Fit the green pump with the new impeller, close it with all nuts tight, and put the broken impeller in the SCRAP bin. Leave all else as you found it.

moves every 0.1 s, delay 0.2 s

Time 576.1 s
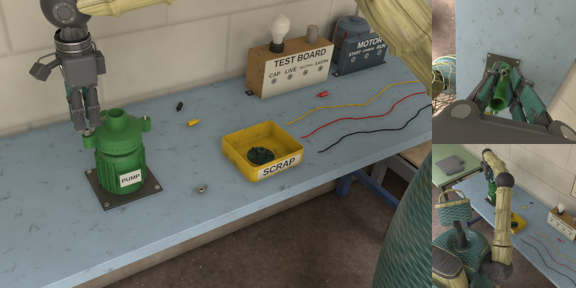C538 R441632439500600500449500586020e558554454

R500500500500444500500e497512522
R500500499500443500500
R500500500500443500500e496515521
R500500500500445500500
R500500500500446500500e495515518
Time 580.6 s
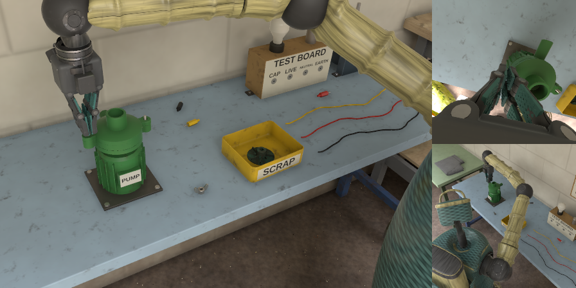C538 R440636438500600500589500546003e551586487

R500499501500553500500
R500499501500553500500e503487493
R501499501500553500500
R501499501500553500500e504487492
R501499501500553500500
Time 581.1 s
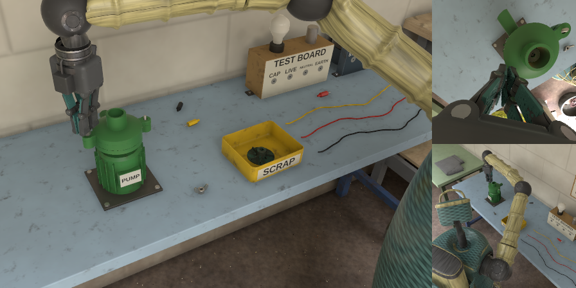C538 R440637438500600500587500450003e552580484

R501499501500553500500e504486490
R502499501500554500500
R502499501500554500500e503486490
R502499500501553500500
R502499500500553500500
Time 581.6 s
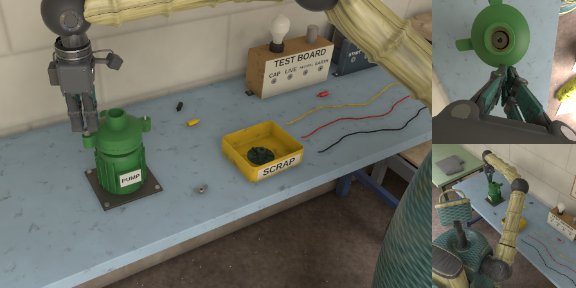C538 R440637438500600500503500400003e554572478

R502499500500554500500e503486486
R502499500501555499500
R502499500500556499500e503486481
R501499499500556500500
R501499499500555500500e503486479
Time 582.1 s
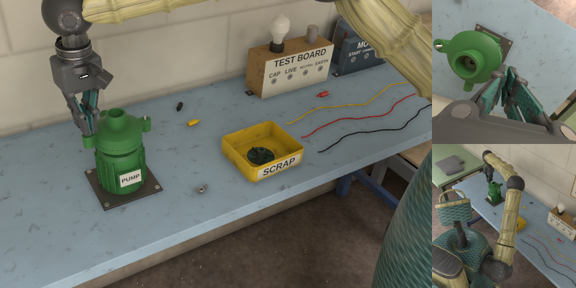C538 R440637439500600500416500446003e556565471

R501499499500555499500
R501499499500557500500e503488478
R501500499500558500500
R500500499500555500500e502490476
R500500499500549500500e501494484
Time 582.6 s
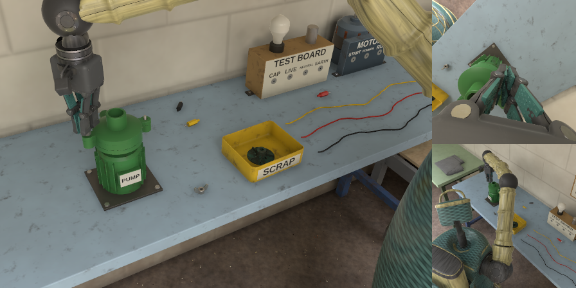C538 R440637439500600500412500548003e558557459

R500499499500543500500e501497492
R500499500500528500500
R500499500500511500514
hold
hold
